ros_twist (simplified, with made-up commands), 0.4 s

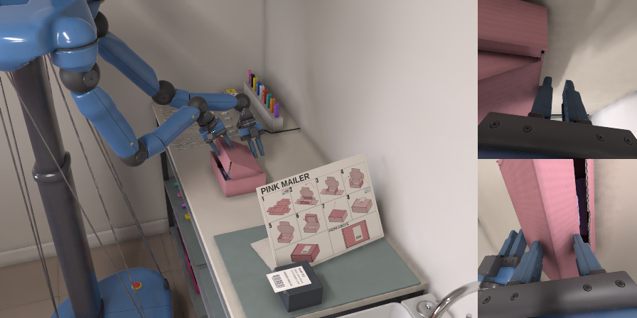R 519 90 137, 41 6 -91, -90 -14 -42, 48. L 666 129 68, 24 -43 -87, 96 22 15, 19. Base. Camera 333 -1697 1238, 11 83 -54, 99 -15 -2

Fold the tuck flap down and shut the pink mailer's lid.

right_twist: {linear: {x: -0.005, y: -0.001, z: -0.041}, angular: {x: 0.00, y: 0.00, z: 0.00}}
right_gripper: {position: 0.047}
left_twist: {linear: {x: 0.000, y: 0.000, z: 0.000}, angular: {x: 0.00, y: 0.00, z: 0.00}}
left_gripper: {position: 0.020}
cmd_vel: {linear: {x: 0.000, y: 0.000}, angular: {z: 0.000}}
